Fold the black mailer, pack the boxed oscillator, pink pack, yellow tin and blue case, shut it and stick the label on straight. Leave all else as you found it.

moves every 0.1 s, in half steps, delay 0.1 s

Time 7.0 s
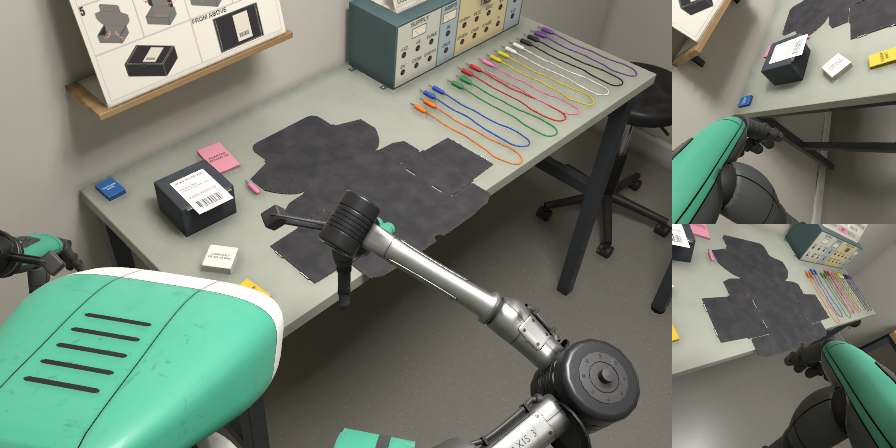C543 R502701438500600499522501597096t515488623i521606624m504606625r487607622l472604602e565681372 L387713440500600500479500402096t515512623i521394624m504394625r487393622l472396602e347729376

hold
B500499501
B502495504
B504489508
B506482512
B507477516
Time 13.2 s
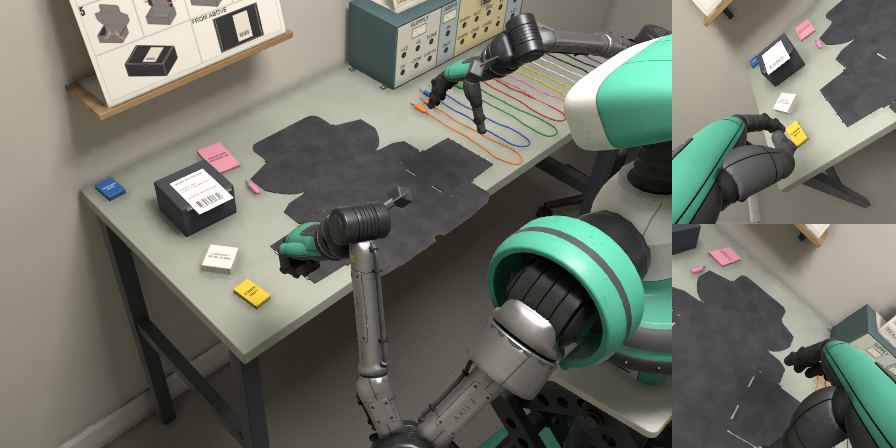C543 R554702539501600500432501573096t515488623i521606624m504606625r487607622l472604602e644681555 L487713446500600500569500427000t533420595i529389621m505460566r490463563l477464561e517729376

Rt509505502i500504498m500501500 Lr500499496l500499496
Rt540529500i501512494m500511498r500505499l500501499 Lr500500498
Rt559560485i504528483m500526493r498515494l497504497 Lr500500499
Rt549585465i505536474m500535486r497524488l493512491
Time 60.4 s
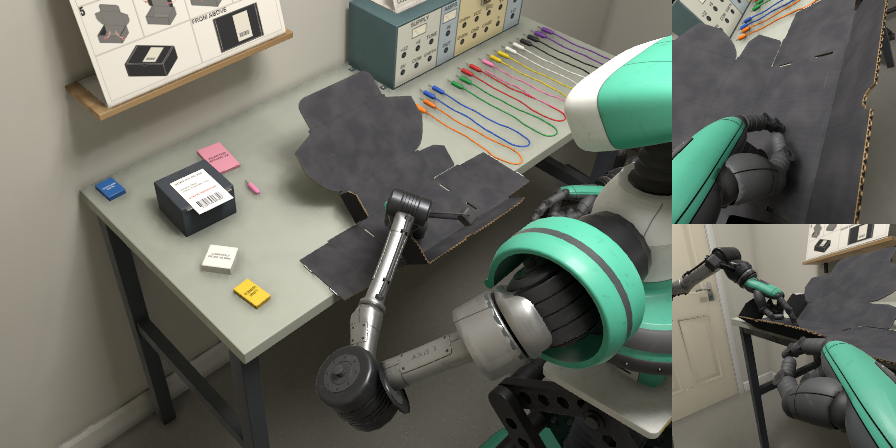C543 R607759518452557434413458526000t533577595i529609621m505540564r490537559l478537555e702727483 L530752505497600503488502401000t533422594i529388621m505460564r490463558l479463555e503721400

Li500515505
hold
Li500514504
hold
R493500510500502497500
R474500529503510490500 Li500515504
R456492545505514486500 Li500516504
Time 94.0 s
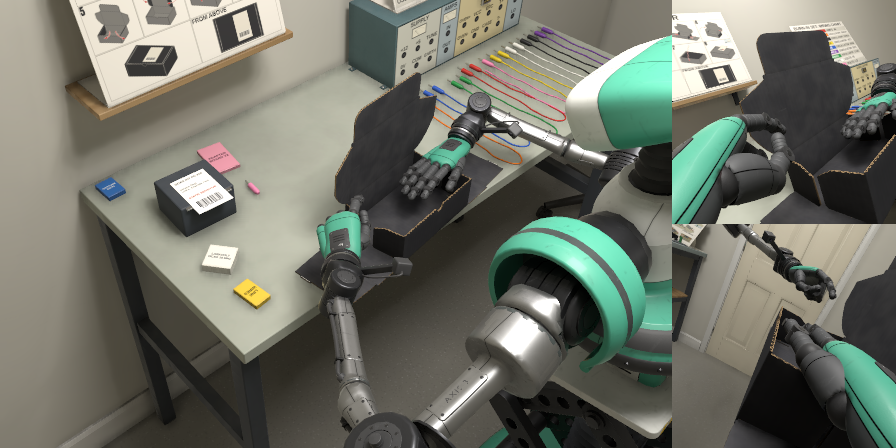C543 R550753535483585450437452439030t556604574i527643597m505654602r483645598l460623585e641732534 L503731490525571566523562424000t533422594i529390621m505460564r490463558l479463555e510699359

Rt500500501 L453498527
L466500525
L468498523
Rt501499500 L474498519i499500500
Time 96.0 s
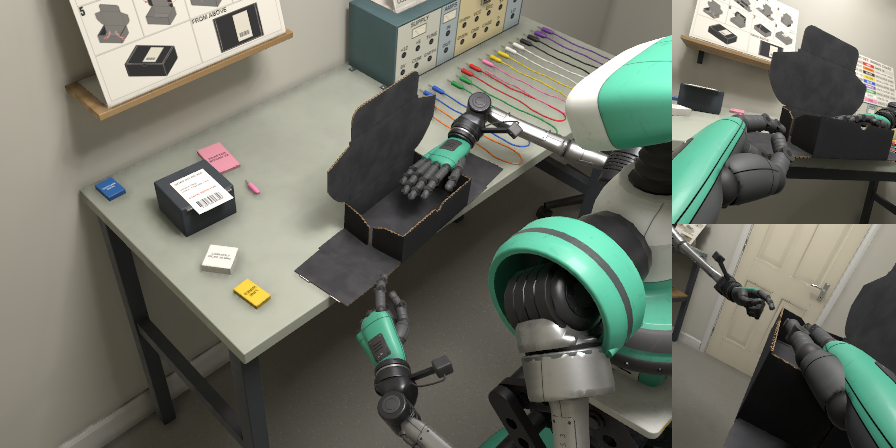C543 R550753535483585450437451439029t555604574i527643597m505654602r483645598l460623585e641732534 L524756463539536585566553447000t533422594i528390621m505460564r490463558l479463555e568727349

Rt501499501 L508532474513486466500e575514532
Rt500500501 L500526480510486466500e558512529
L497524482510484466500e540506521
Rt501500500 L495524484508484467500
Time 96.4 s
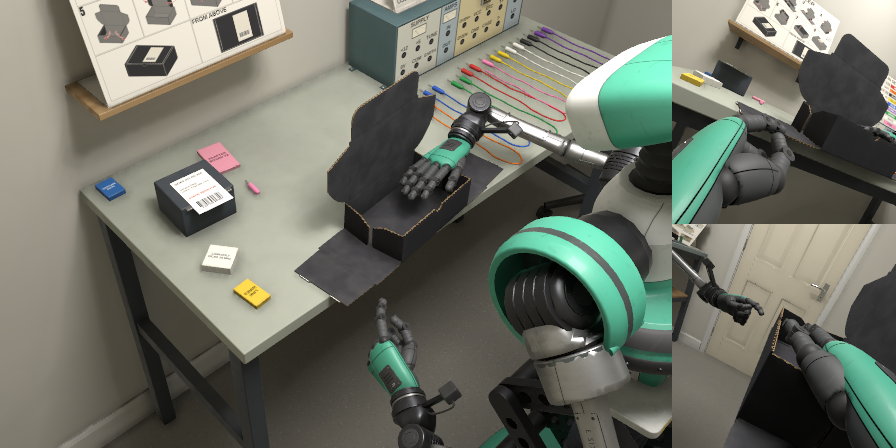C543 R550753535483585450437451439029t555604574i527643597m505654602r483645598l460623585e641732534 L526762458536520591582539459000t533422594i528390621m505460564r490463558l479463555e584730355

Rt502499500 L497516490507488475500
L498508497
Rt502499500
Rt501500500
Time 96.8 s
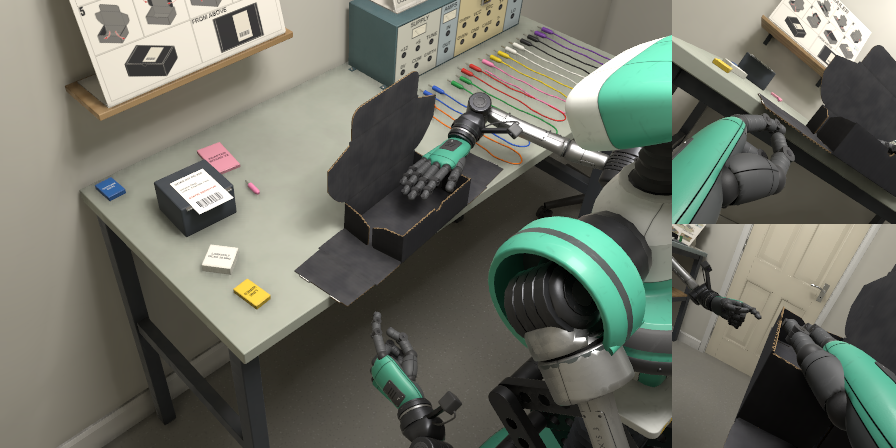C543 R550753535483585450437451439030t556604574i527643597m505654602r483645598l460623585e641732534 L525764456532511594590529467000t533422594i528390621m505460564r490463558l479463555e589730357

hold
Lt500500501
Rt501499500 Lt500509511i499501501m500501507r500501502
Rt501499500 Lt495537528i496502502m500497529r500503517l501504507
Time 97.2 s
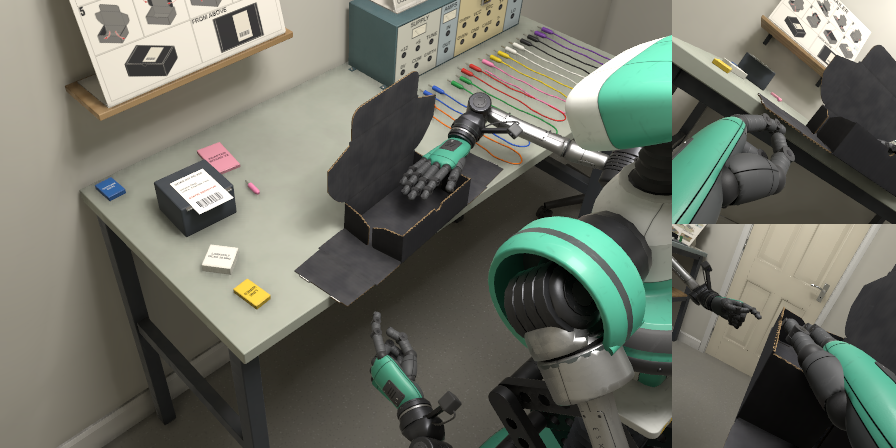C543 R550753535483585450437451439030t556604574i527643597m505654602r483645598l460623585e641732534 L525764456532511594590529466000t533422595i528390621m505460564r490463558l479463555e589730357

Rt500499500 Lt490565531i494504503m499473554r498484552l500500532
Rt500500501 Lt485576518i494504502m499441552r496451561l496472552
Rt502499500 Lt487554504m499444532r497429544l491435541
Lt491532496r499443514l493437518
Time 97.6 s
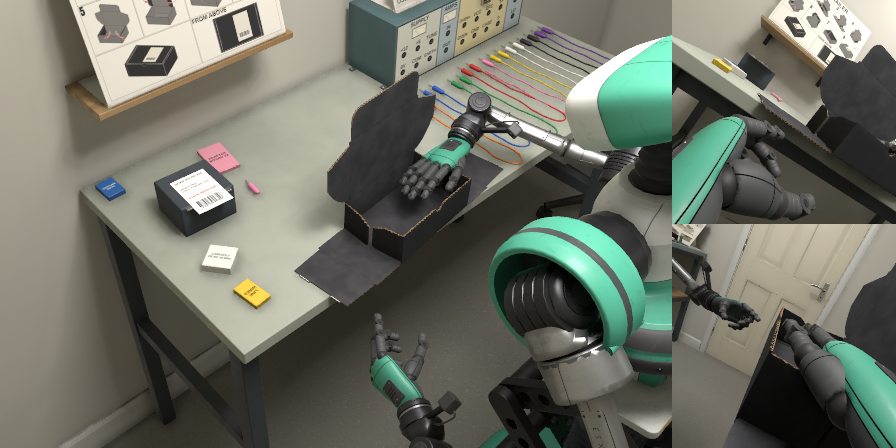C543 R550753535483585450437452439030t556604574i527643597m505654602r483645598l460623585e641732534 L525764456532512594590529466067t522491627i522393624m504424623r488437618l476454599e589730357

Rt500501500 Lt496514497m500481500l497458496
Lt498507498r500491498l500485494
Rt503499500 Ll501493497
Rt500500501
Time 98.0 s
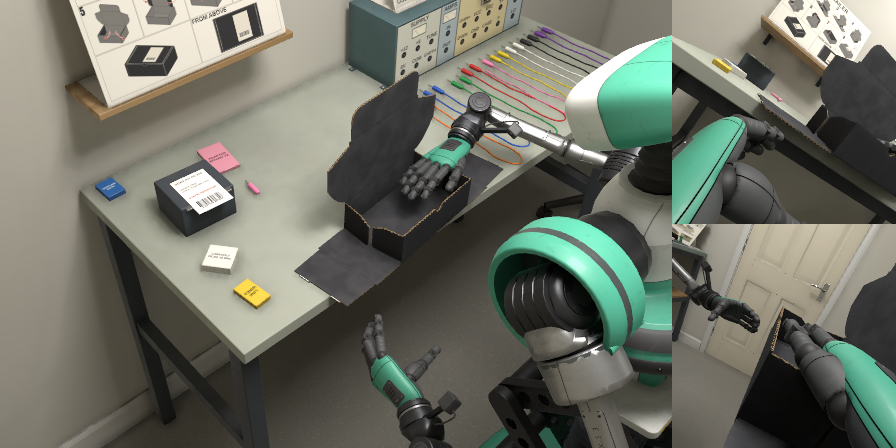C543 R550753535483585450437452439030t555604574i527643597m505654602r483645598l460623585e641732534 L525764456532512594590529466096t515512623i521394624m504395626r487394622l471398603e589730357

hold
hold
Rt499500500
Rt501500500
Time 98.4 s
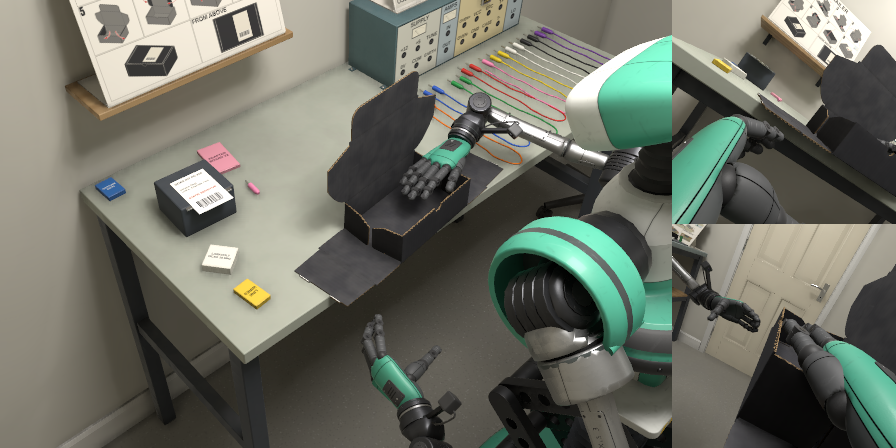C543 R550753535483585450437451439030t556604575i527643597m505654602r483645598l460623585e641732534 L525764456532512594590529466096t515512623i521394624m504394625r487393622l473397603e589730357

Rt500500499
Rt501500500
hold
hold
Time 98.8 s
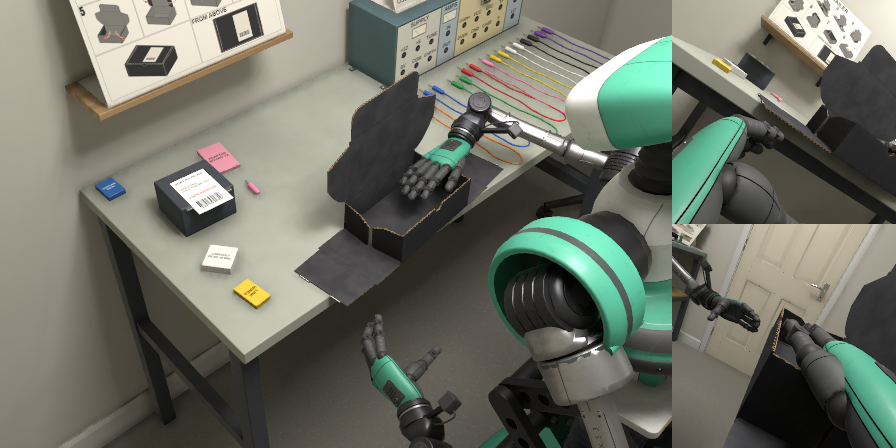C543 R550753535483585450437451439029t555604574i527643597m505654602r483645598l460623585e641732534 L525764456532512594590529466096t515512623i521394624m504394625r487393622l473397603e589730357

hold
Rt501499500
hold
hold
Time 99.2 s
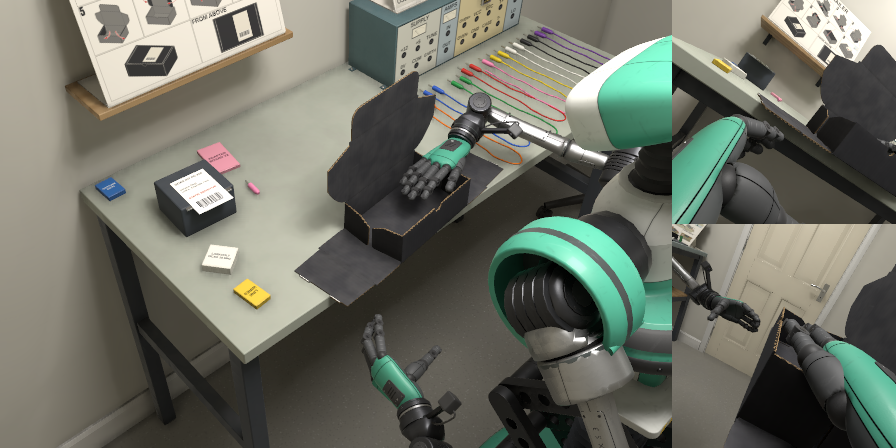C543 R550753535482585450437451439029t555604574i527643597m505654602r483645598l460623585e641732534 L525764456532512594590529466096t515512623i521394624m504394625r487393622l473397603e589730357

Rt501500500
Rt502499500
Rt500500501
hold
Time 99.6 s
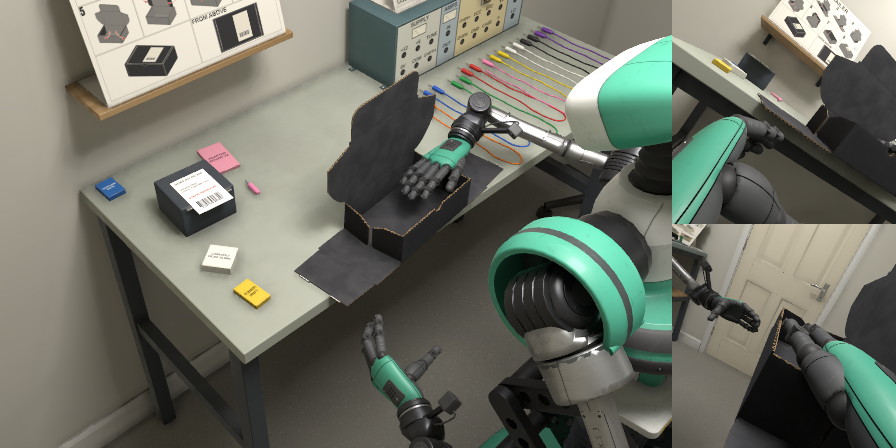C543 R550753535483585450437451439030t556604574i527643597m505654602r483645598l460623585e641732534 L525764456532512594590529466096t515512623i521394624m504394625r487393622l473397603e589730357

hold
hold
Rt501499499
hold
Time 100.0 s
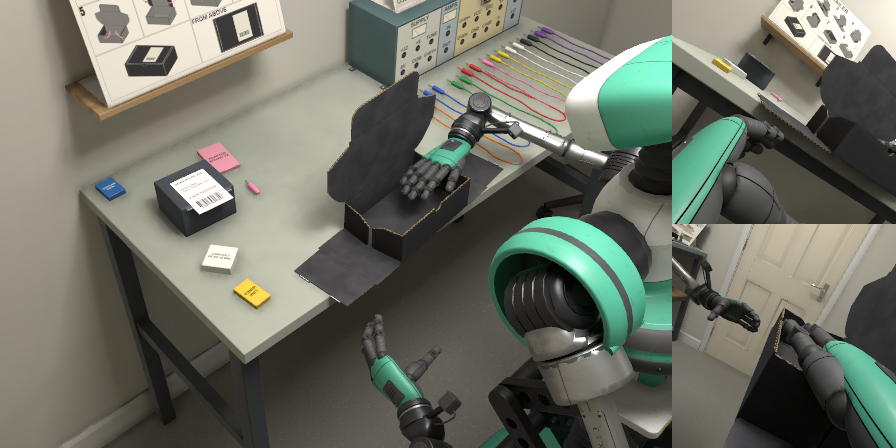C543 R550753535483585450437451439030t556604575i527643597m505654602r483645598l460623585e641732534 L525764456532512594590529466096t515512623i521394624m504394625r487393622l473397603e589730357

Rt501500499
Rt501500500
hold
hold
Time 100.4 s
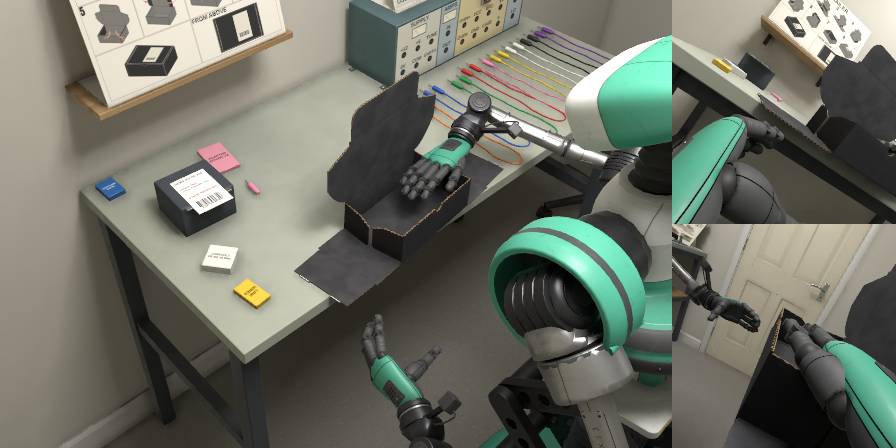C543 R550753535483585450437451439029t556604574i527643597m505654602r483645598l460623585e641732534 L525764456532512594590529466096t515512623i521394624m504394625r487393622l473397603e589730357

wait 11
Rt500499501
hold
Rt499500501
Rt499501500
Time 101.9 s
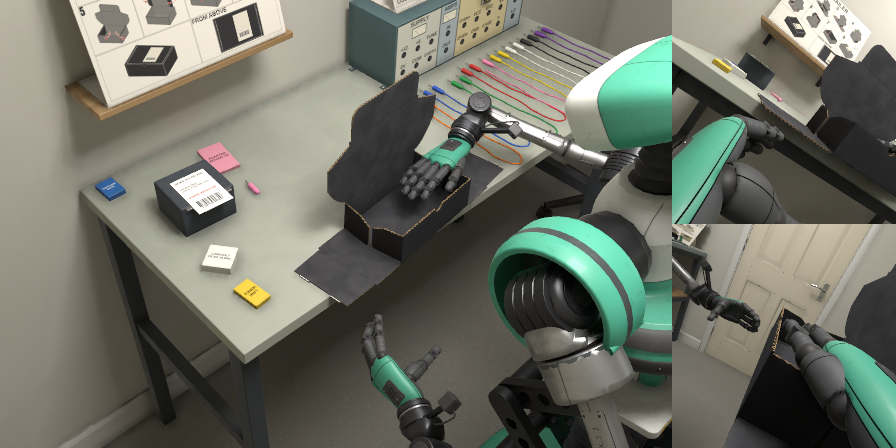C543 R550753535483585450437451439030t555604575i527643597m505654602r483645598l460623585e641732534 L525764456532512594590529466096t515512623i521394624m504394625r487393622l473397603e589730357

hold
Rt501500500
Rt501499500 L493502507
R502520496494500499500 L481504521
